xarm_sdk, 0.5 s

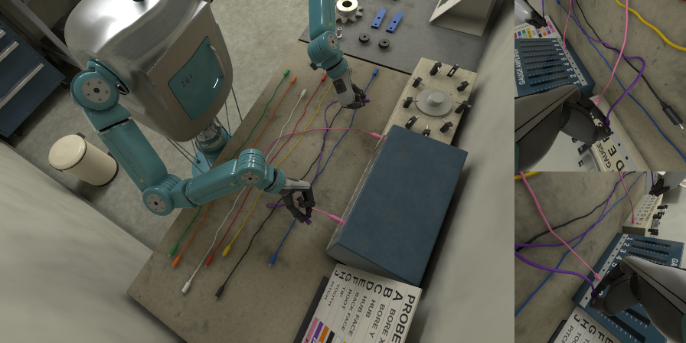R 611 -204 107, 59 -50 -63, 41 86 -29, 2, tips 13 34 124, 16 58 126, 6 45 64. L 598 223 98, 58 51 -63, -45 85 28, 2, tips 14 -34 124, 17 -57 126, 7 -45 64. Base. Camera 660 -356 821, -30 26 -92, 85 51 -13
right.set_servo_cartesian([611.1, -203.6, 107.2, -155.4, 46.0, 172.6])
right.set_gripper_position(19)
right.move_thumb(13.3, 34.1, 124.3)
right.move_index(16.0, 58.1, 125.6)
right.move_middle(6.4, 44.6, 63.6)
left.set_servo_cartesian([597.9, 222.7, 97.6, 156.4, 46.4, -169.9])
left.set_gripper_position(20)
left.move_thumb(13.7, -33.8, 124.2)
left.move_index(16.6, -57.5, 126.0)
left.move_middle(6.6, -44.7, 63.5)
base.move(0.0, 0.0, 0.0)

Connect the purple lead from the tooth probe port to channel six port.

right.set_servo_cartesian([638.9, -129.1, 85.1, -149.7, 41.4, 195.7])
right.set_gripper_position(0)
right.move_thumb(14.4, 42.0, 122.3)
right.move_index(17.0, 50.7, 123.4)
right.move_middle(6.4, 44.6, 63.4)
left.set_servo_cartesian([638.0, 189.5, 78.9, 149.9, 41.1, -194.5])
left.set_gripper_position(0)
left.move_thumb(15.7, -43.8, 122.2)
left.move_index(17.6, -48.4, 123.0)
left.move_middle(6.6, -44.7, 62.5)
base.move(0.1, 0.0, 0.0)
